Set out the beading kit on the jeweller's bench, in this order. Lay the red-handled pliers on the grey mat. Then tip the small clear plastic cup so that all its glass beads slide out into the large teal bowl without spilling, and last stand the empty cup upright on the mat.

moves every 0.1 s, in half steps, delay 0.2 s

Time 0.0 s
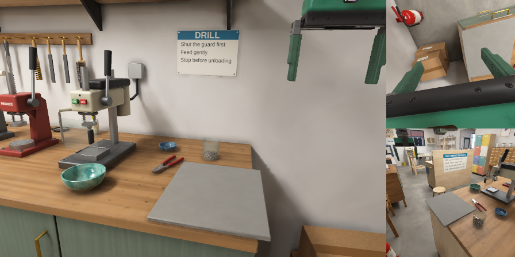C516 R557505345500600500403500523110e476445375

hold
R500502500
R500510500e500510500
R500520500e500520500
R500532500e500532500
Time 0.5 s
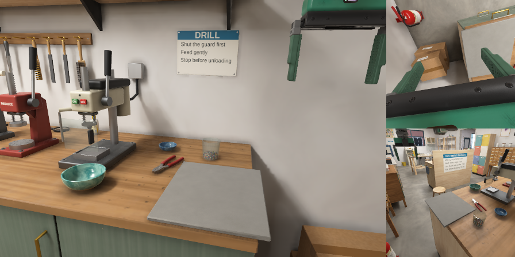C516 R557505345500600500403500523110e476446375

R500538500e500540500
R500548500e500548500
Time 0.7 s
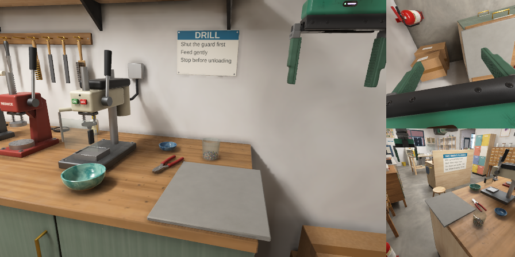C516 R557508345500600500403500523110e476449375

R500556500e500552500
R500560500e500554500
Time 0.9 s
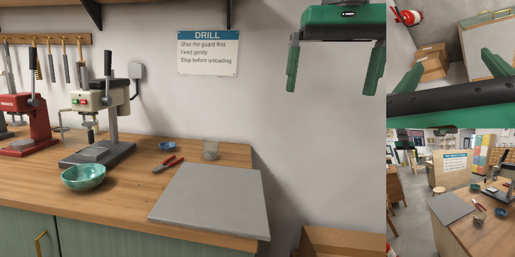C516 R557511345500600500403500523110e476451375

R500556500e500554500
R500552500e500552500
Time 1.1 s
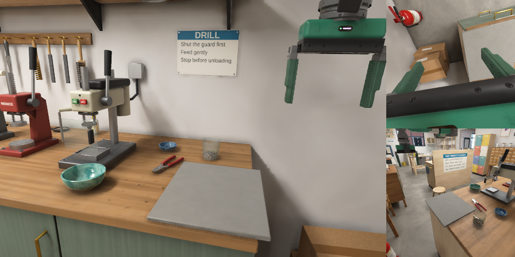C516 R557516345500600500403500523110e476456375

R500550500e500550500
R500550500e500550500
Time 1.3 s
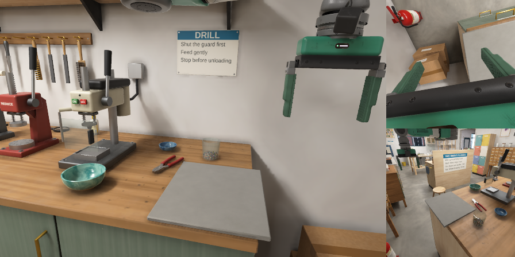C516 R557523345500600500403500523110e476464375

R500548500e500550500
R500548500e500550500
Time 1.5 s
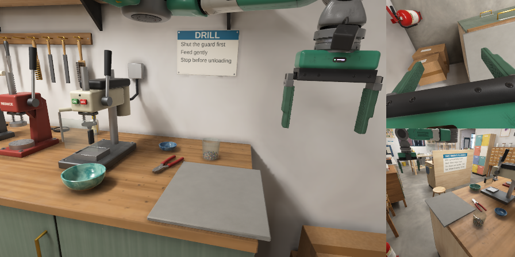C516 R557528345500600500403500523110e476469375

R500546500e500548500
R500546500e500546500
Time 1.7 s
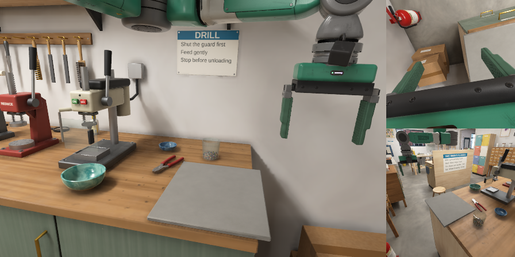C516 R557533345500600500403500523110e476474375

R500544500e500544500
R500544500e500542500
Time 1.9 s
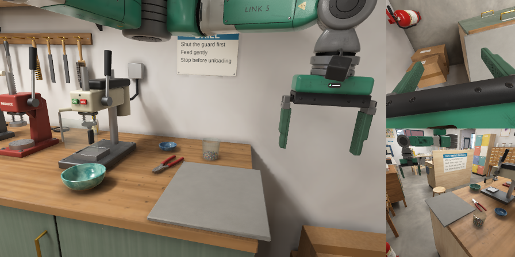C516 R557537345500600500403500523110e476478375

R500540500e500540500
R500540500e500540500
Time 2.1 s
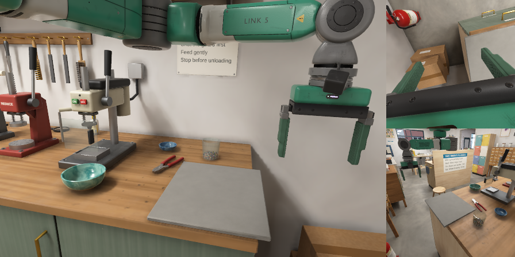C516 R557542345500600500403500523110e476482375

R500538500e500540500
R500540500e500540500
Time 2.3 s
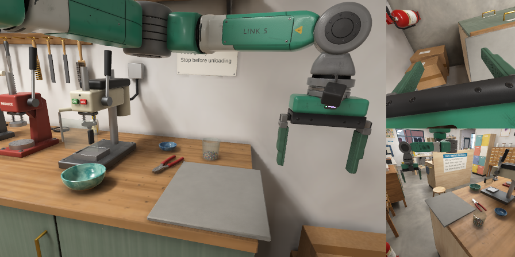C516 R557546345500600500403500523110e476486375

R500540500e500540500
R500540500e500540500
